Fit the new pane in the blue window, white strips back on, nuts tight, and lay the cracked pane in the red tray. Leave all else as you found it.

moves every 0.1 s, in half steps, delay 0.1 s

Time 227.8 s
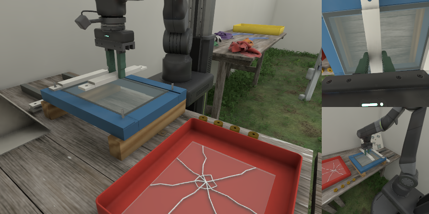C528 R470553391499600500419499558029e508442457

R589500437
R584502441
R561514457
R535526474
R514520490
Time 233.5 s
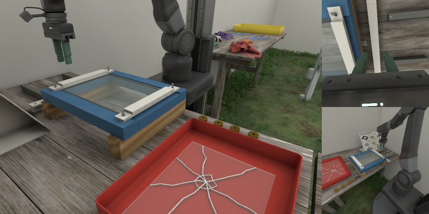C528 R414553427500600500419500558038e484445463

hold
hold
R507524507
R510552512
R510578512
R508592510
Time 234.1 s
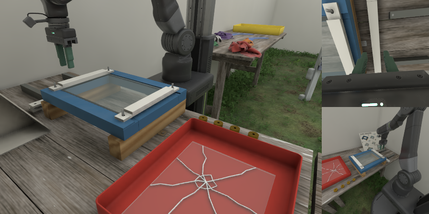C528 R415559428500600500419500558038e483446462

R507590507
R504576503
R502558500
R504542501
R504520501
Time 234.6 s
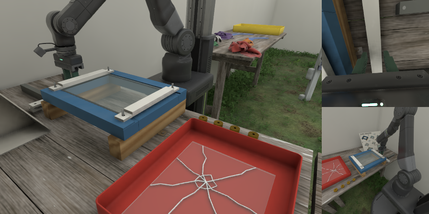C528 R416580429500600500419500558038e473453455

R502504502
hold
hold
hold
hold
R502500500500500500462
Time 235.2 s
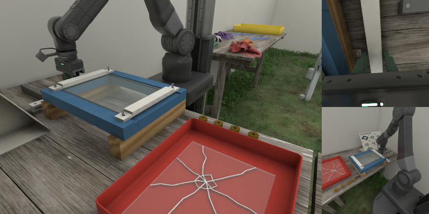C528 R416583429500600500419500558038e472454454

hold
R502498500
hold
hold
hold
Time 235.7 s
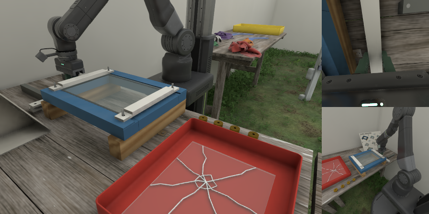C528 R416583429500600500419500558029e472454454

R502482500
R502454500
R502424502
R502402502
R507394493500506500500
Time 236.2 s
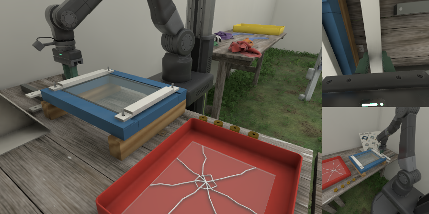C528 R416572429500600500419500558029e476451457

R515400476500518500500
R529428453500538498500
R545466425500560498500
R554490406500574500500
R557498403500578500500
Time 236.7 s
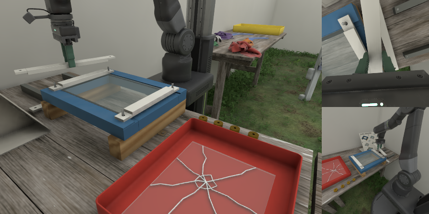C528 R423554417500600500443500582029e488445461

R557500403498580500500
R557500403498580500500
R555500402498578500500
R557498405498578500500
R554502406498578500500
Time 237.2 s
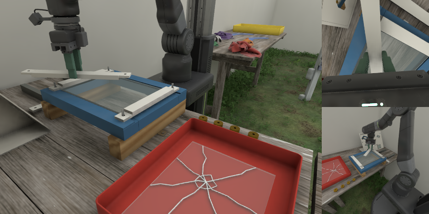C528 R438554390500600500513500599029e492448450

R551506412498574500500
R539516434500556500500
R520528467500528500500
R506528491498510500500
hold
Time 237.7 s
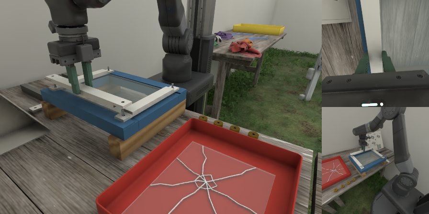C528 R448558373500600501558499582029e495453439

hold
R502498502
hold
R500502502
R499504504500498500500
R499506504
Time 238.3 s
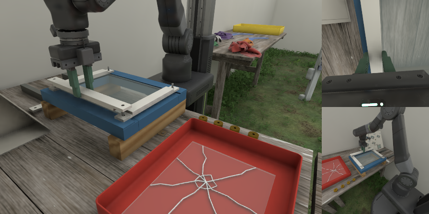C528 R448560373500600500558500581029e495453438

R500504502
R500504500
R500504500
R500504500
R500504500
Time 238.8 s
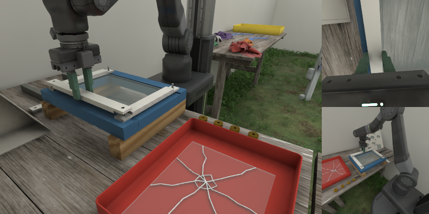C528 R448561373500600500558500582029e494454437

R500506500
R500508500
R500510500
R500508500
R500506502
